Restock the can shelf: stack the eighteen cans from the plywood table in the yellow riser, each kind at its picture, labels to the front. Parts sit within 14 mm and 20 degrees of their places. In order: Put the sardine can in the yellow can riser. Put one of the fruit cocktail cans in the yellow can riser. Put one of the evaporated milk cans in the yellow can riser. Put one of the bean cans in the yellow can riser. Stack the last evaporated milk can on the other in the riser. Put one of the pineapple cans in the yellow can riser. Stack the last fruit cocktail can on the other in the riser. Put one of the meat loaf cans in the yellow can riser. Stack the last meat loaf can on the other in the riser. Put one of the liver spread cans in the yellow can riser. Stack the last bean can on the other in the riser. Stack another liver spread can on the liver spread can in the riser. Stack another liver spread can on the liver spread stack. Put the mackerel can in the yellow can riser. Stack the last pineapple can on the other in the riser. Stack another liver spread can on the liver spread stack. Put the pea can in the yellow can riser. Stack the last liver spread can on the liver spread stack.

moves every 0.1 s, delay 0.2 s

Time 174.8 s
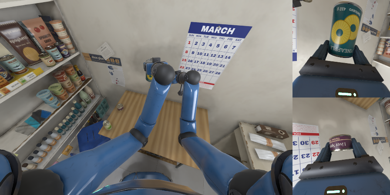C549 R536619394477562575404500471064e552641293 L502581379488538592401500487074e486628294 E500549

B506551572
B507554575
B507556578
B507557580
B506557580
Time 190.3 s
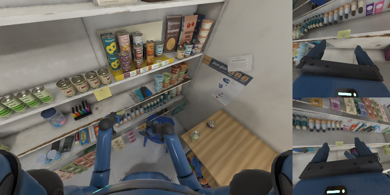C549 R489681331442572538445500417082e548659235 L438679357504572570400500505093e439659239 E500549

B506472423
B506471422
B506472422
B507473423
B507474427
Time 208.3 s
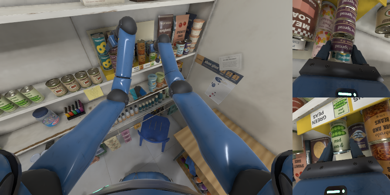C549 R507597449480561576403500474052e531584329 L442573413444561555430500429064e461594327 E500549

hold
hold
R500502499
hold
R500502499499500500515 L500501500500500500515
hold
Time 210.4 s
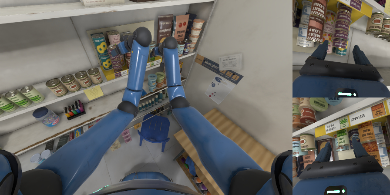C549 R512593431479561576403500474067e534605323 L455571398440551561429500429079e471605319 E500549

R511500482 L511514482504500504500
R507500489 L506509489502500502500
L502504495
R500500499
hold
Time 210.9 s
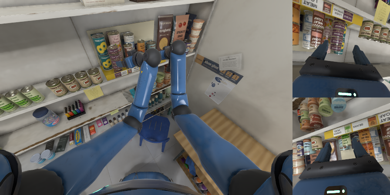C549 R520593418479561576403500474067e538615319 L462579386436541565429500430079e476620307 E500549

hold
hold
hold
L501500500
R501499499 L502500500
hold
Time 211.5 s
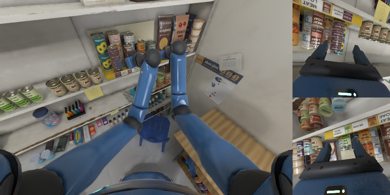C549 R520593418479561576403500474067e538615318 L462579385436541564429500429079e476620307 E500549

hold
R500500500
hold
hold
hold
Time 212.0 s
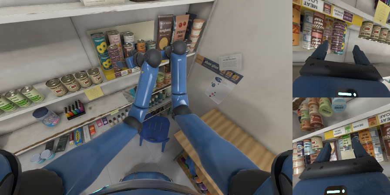C549 R520593418479561576403500474067e538615318 L463580385436541564429500429079e476620307 E500549

hold
hold
hold
hold
hold
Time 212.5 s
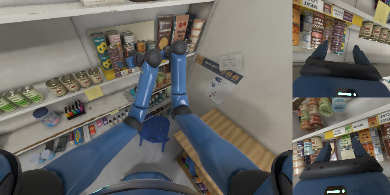C549 R520593418479561576403500474067e538615318 L463580385436541564429500429079e476620307 E500549

done
